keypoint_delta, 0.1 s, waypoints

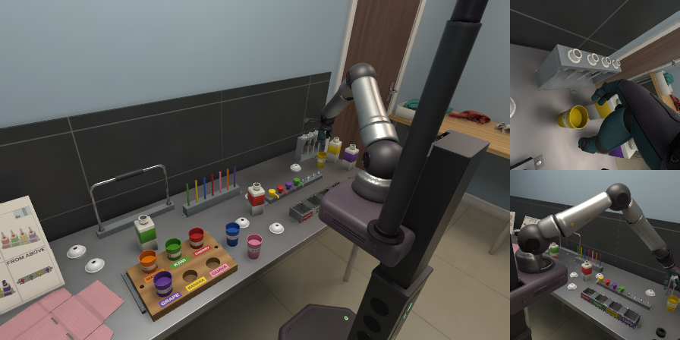R 400 677 1429, 17 99 -2, 8 1 100, 68, tips 15 5 125, 24 89 125, 6 88 125, -10 40 66, -22 39 59. Base. Camera 828, 3 52 86, 100 -5 0

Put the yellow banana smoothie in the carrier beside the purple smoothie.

R515534517499501498502499506t500500500i500500500r500499499l501500499 B500501500
